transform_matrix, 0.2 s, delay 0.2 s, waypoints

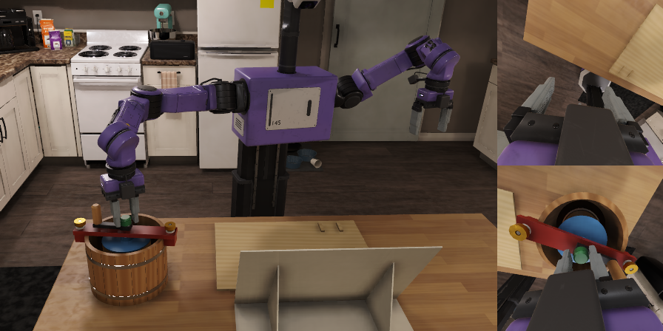R 497 -587 1072, 0 0 -100, 17 -99 0, 35. L 477 324 1216, 0 0 -100, 0 -100 0, 94. Base. Camera 1561 -667 1695, -85 32 -41, 34 94 3
right matrix: 0.985 0.172 -0.001 0.497 0.172 -0.985 0.003 -0.587 0.000 -0.003 -1.000 1.072; gripper: 0.035
left matrix: 1.000 -0.002 0.003 0.477 -0.002 -1.000 -0.001 0.324 0.003 0.001 -1.000 1.216; gripper: 0.094
base: 0.000 0.000 0.000

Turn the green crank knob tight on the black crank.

right matrix: 0.953 0.304 0.001 0.497 0.304 -0.953 0.003 -0.587 0.002 -0.003 -1.000 1.075; gripper: 0.021
left matrix: 1.000 0.000 0.001 0.477 0.000 -1.000 0.000 0.324 0.001 0.000 -1.000 1.217
